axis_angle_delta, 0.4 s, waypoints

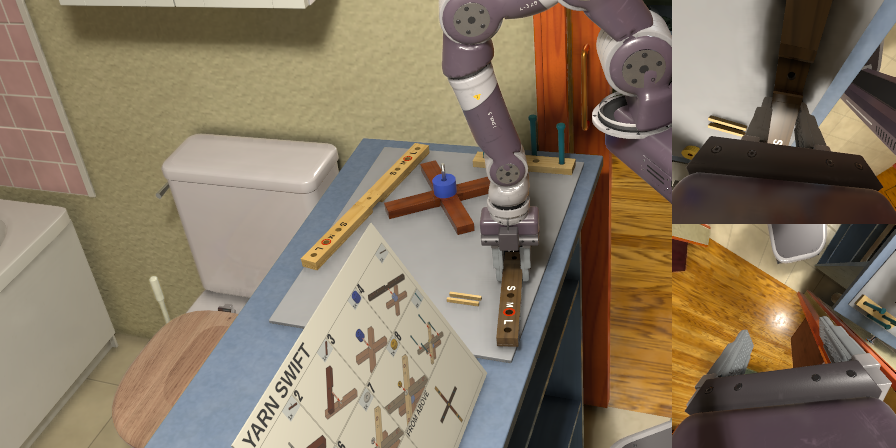R 318 -145 311, 0 0 -100, 0 100 0, 94. L 133 378 31, -1 0 -100, -48 -88 0, 34. Base. Camera -1062 898 1078, 81 -15 -57, -29 -94 -16

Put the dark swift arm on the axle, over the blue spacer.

right position: 0.0 -0.1 0.0; rotation: 0.94 -0.35 0.04 0.1
left position: 3.5 0.1 5.2; rotation: -0.71 -0.70 0.08 0.5; gripper: 0.0
base: 0.0 0.0 0.0
